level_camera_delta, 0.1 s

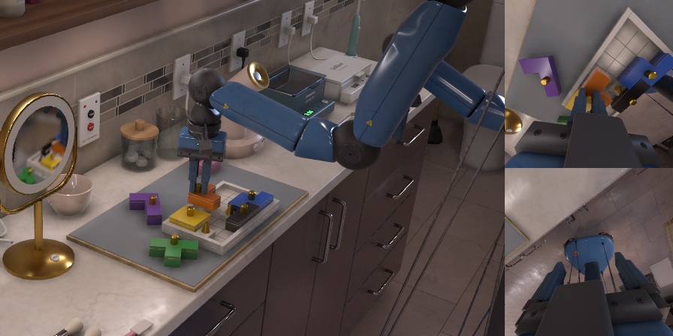R 390 791 1824, 0 100 0, 79 0 62, 94. L -29 830 1572, 0 100 0, 100 0 -9, 14. Base. Camera 1783, 4 44 90, 99 -10 0

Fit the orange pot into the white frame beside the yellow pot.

R500500500 L500504500500500500486 B500500500
